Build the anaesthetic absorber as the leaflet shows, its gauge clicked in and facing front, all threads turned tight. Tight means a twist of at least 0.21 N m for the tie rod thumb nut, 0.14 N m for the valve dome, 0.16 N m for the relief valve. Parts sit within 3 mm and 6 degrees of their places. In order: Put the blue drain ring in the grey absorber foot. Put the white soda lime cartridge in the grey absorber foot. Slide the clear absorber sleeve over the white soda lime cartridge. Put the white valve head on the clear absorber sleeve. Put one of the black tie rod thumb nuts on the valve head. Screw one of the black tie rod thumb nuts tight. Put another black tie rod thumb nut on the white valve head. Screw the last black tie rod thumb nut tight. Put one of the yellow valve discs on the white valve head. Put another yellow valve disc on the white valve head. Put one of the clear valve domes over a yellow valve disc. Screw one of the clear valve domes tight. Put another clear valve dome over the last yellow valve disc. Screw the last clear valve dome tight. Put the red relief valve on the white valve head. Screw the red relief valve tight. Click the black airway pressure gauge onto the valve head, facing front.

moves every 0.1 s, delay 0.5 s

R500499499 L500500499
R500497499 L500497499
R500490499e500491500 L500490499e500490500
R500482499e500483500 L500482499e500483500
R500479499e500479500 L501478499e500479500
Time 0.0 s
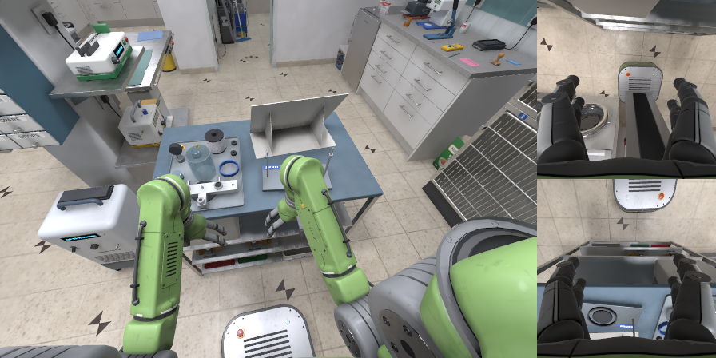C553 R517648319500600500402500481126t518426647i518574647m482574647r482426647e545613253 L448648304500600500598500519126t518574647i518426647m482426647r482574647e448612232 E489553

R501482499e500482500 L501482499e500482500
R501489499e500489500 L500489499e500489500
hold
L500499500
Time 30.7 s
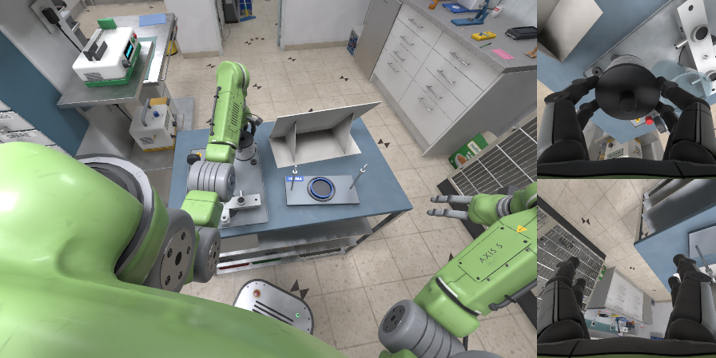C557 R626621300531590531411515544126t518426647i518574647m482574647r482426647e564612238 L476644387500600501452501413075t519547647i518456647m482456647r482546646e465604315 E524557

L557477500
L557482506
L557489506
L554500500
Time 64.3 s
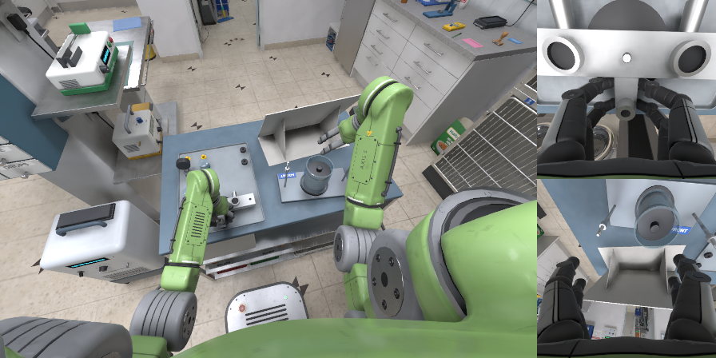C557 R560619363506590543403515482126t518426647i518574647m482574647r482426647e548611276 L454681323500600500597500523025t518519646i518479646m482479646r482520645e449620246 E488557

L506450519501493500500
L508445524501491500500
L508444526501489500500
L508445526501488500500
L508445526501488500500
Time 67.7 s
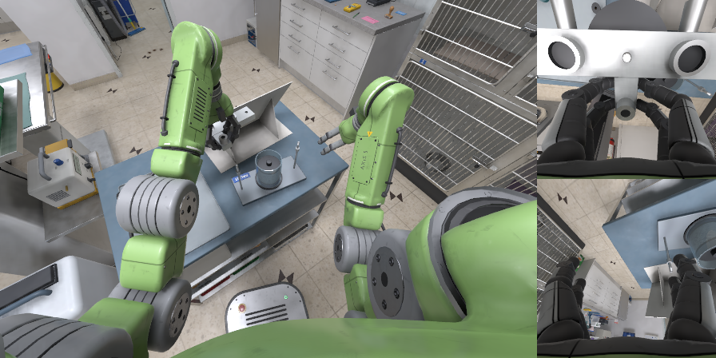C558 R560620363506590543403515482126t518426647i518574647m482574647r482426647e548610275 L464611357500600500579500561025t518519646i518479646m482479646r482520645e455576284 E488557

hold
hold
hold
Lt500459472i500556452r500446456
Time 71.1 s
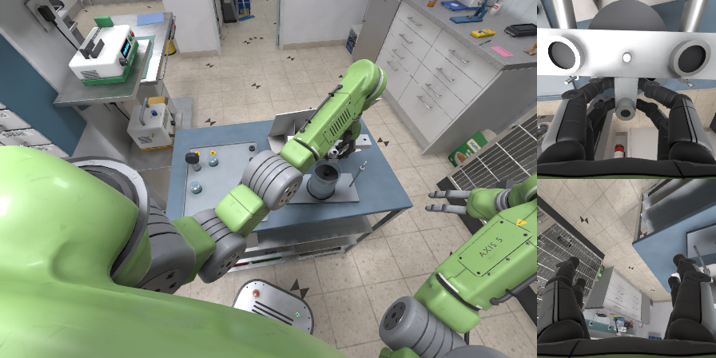C557 R625619303530590532410515542126t518426647i518574647m482574647r482426647e564610239 L552631360498600502600502503025t518520646i518479646m482479646r482520645e500587305 E523557

hold
hold
hold
hold
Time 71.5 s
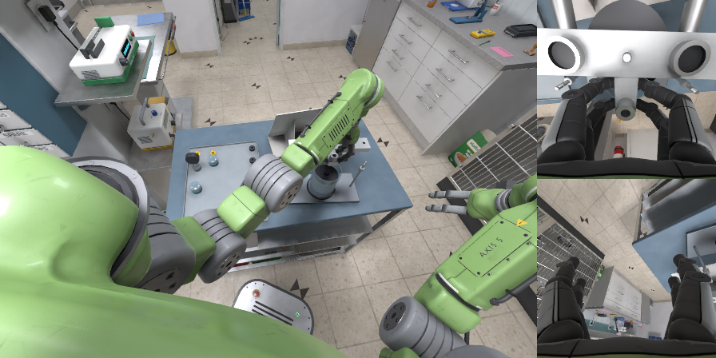C557 R625619303530590532410515542126t518426647i518574647m482574647r482426647e564610239 L553635361499600502600501503025t518519646i518479646m482479646r482520645e501591306 E523557

hold
L499498490
L499498481
L499499477
L499499478501501500500
L499499480
L499499484
L499500487
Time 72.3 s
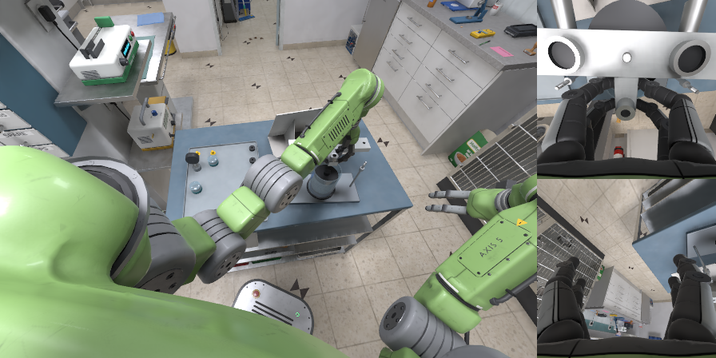C557 R625619303530590532410515542126t518426647i518574647m482574647r482426647e564610239 L553635359499600502600501503025t518519646i518479646m482479646r482520645e501591305 E523557

L499501489
L499501492501500500500
L499501495
L499499497
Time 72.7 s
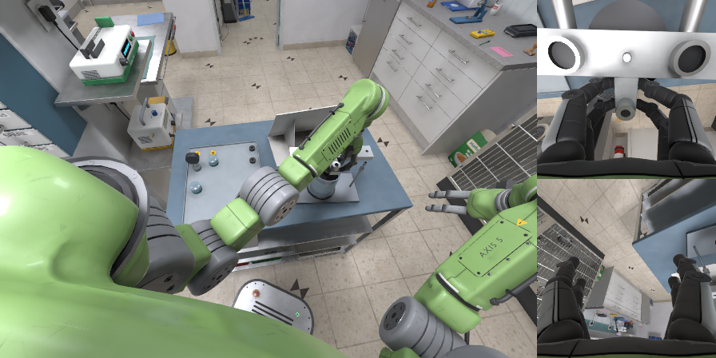C557 R625619303530590532410515542126t518426647i518574647m482574647r482426647e564610239 L553635351499600503600501502025t518519646i518479646m482479646r482520645e499594299 E523557

hold
hold
L498498499
hold
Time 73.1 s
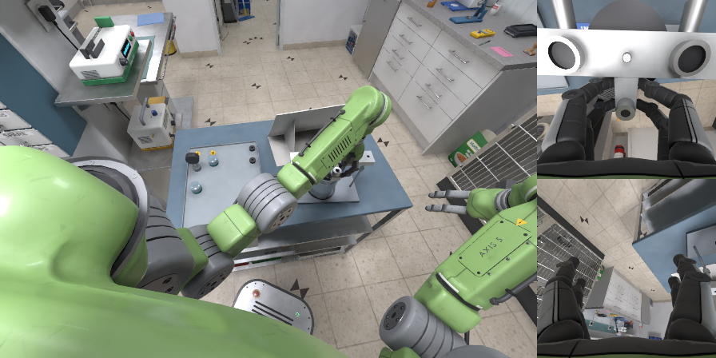C557 R625619303530590532410515542126t518426647i518574647m482574647r482426647e564610239 L554637346499600503600501502025t518519646i518479646m482479646r482520645e498595296 E523557

L499498499
hold
hold
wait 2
L498498499
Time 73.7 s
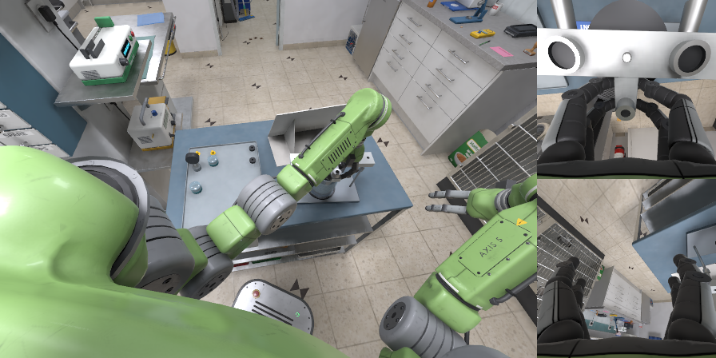C557 R625619303530590532410515542126t518426647i518574647m482574647r482426647e564610239 L554637346499600503600501502025t518519646i518479646m482479646r482520645e498596296 E523557

L497498499
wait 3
L499498499
L499500499
L499501499
L499503499
L499503499
L499504499
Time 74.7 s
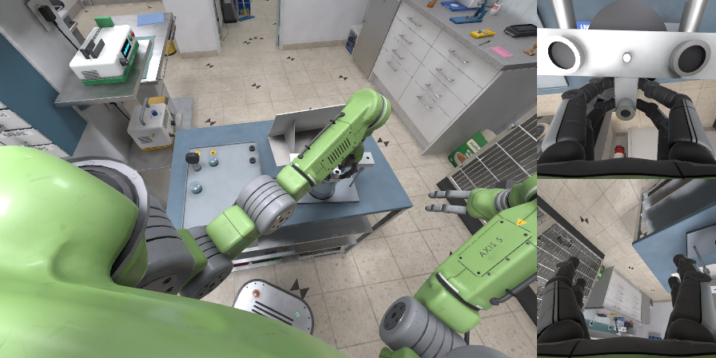C557 R625619303530590532410515542126t518426647i518574647m482574647r482426647e564610239 L553637346499600503600501502025t518519646i518479646m482479646r482520645e497596296 E523557

L499504499
L498505499
L498505499
L498506499
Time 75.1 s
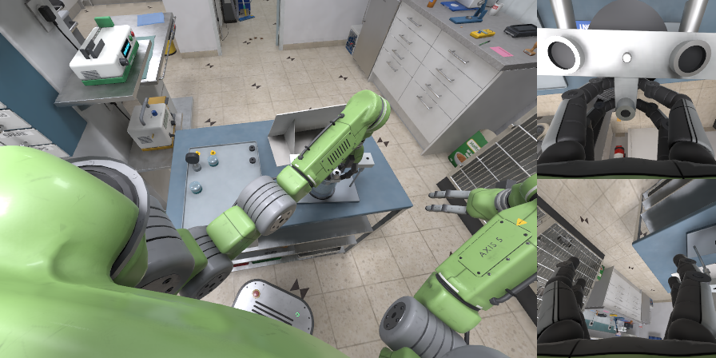C557 R625619303530590532410515542126t518426647i518574647m482574647r482426647e564610239 L554638346499600503600501502025t518519646i518479646m482479646r482520645e497597296 E523557

L498505500i500553455m500554455
L498505500
L498506500
L498507499t500457471i500552457m500553456r500444453
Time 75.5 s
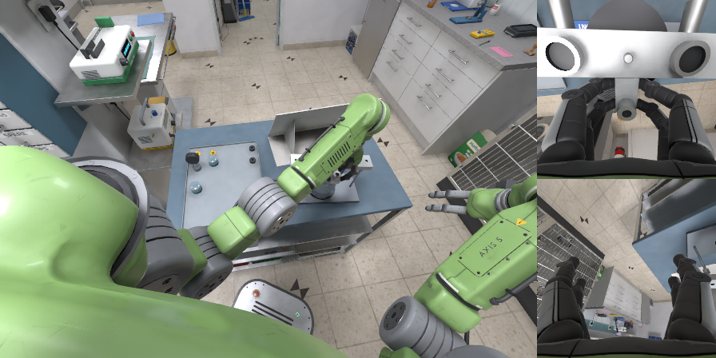C557 R625619303530590532410515542126t518426647i518574647m482574647r482426647e564610239 L554640346498600503600502502025t518520646i518480645m482480645r482520646e498598296 E523557

L499508499
L499510500i500552459
L499498500500500500500
L499497500499500500500
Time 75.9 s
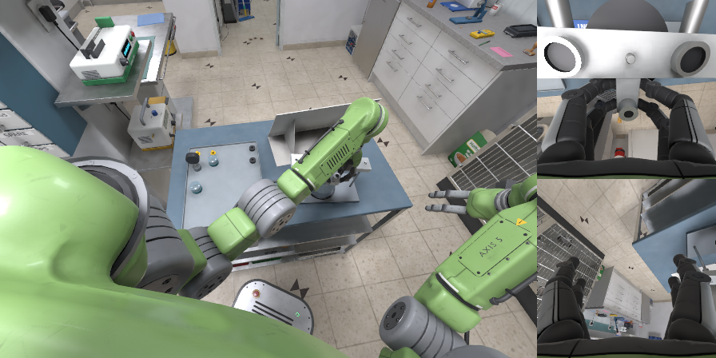C557 R625619303530590532410515542126t518426647i518574647m482574647r482426647e564610240 L554642346498600504600502502024t518521646i518481644m482481645r482521646e498599296 E523557

hold
hold
hold
hold
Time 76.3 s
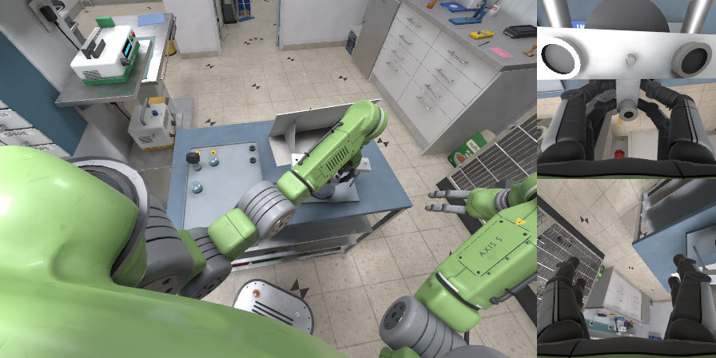C557 R625619304530590532410515542126t518426647i518574647m482574647r482426647e565611240 L554643347498600505600502502024t518521645i518481643m482481644r482521646e498600296 E523557

L499500500499500499500
L499502499
L499504499
L499506499
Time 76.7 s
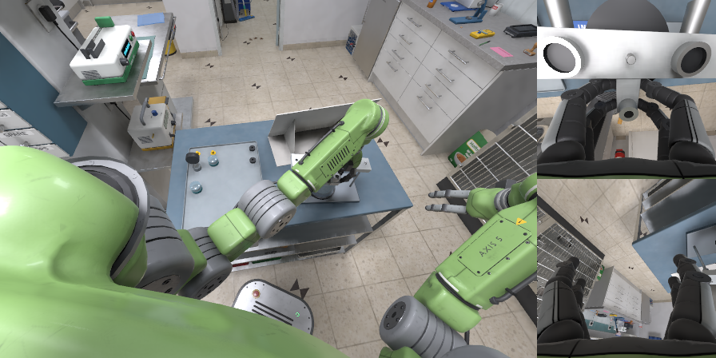C557 R625619303530590532410515542126t518426647i518574647m482574647r482426647e564610240 L554643346497600505600502502025t518522645i518481643m482481644r482521646e498599295 E523557

L499508499499500499500
L499510499
L499511499498500499500
L499512499
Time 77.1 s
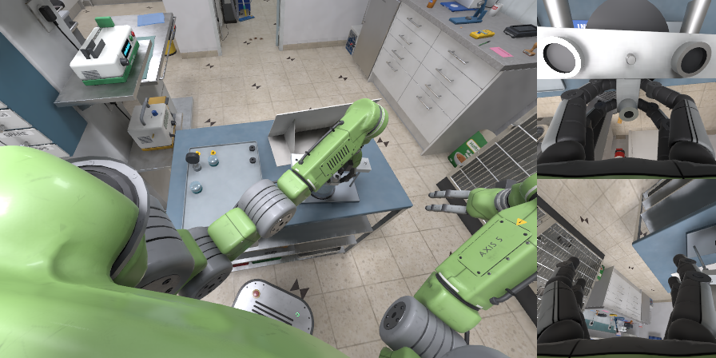C557 R625619303530590532410515542126t518426647i518574647m482574647r482426647e564610240 L554643346498600504600502502025t518522645i518481643m482481644r482521646e498599296 E523557

L499513500
L500499501501500500500
L500499501499500500500
hold
